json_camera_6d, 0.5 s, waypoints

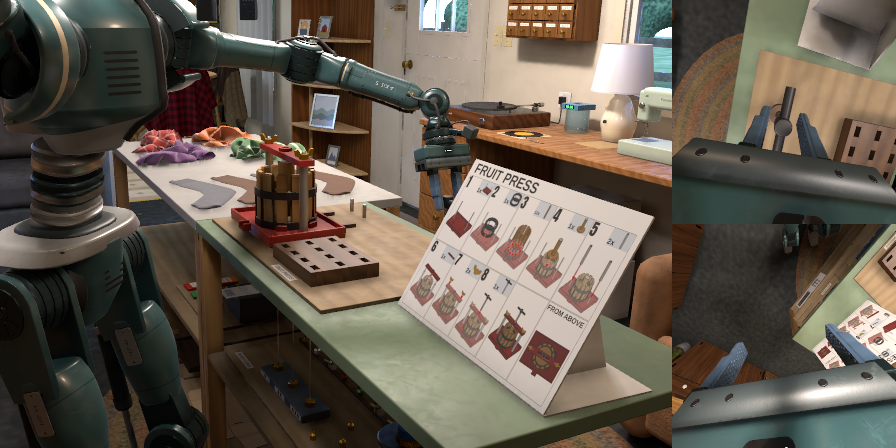R -122 -243 838, -1 96 28, 26 -26 93, 110. L 234 -43 1529, 13 99 -4, -90 10 -43, 38. Base. Camera 519, 1 -96 -28
{"right": {"position": [-0.122, -0.243, 0.838], "rotation": [-0.966, -0.082, 0.245, 0.258, -0.265, 0.929], "gripper": 0.110}, "left": {"position": [0.234, -0.043, 1.529], "rotation": [0.418, -0.095, -0.904, -0.898, 0.104, -0.426], "gripper": 0.038}, "base": [0.000, 0.000, 0.000]}

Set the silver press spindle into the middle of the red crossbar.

{"right": {"position": [-0.122, -0.244, 0.838], "rotation": [-0.966, -0.082, 0.245, 0.258, -0.265, 0.929], "gripper": 0.110}, "left": {"position": [0.234, -0.043, 1.530], "rotation": [0.420, -0.093, -0.903, -0.898, 0.103, -0.428], "gripper": 0.000}, "base": [0.000, 0.000, 0.000]}
